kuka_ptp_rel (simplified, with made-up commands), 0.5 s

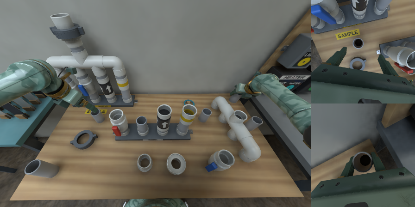R joints 65 46 -50 50 74 -62 31, 678 -515 772, 49 -11 -86, -25 -97 -1, 48. L joints 70 68 -58 117 105 -98 50, 494 310 888, 24 -12 -96, -43 -90 1, 94. Torso joints 244. Base. Head 0 50. Camera 184 0 1274, 64 0 -77, 0 -100 0

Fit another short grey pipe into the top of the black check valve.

R: PTP_REL {A1 1.33, A2 6.21, A3 1.18, A4 14.78, A5 3.74, A6 -10.99, A7 8.22}
R: GRIP(32.9)
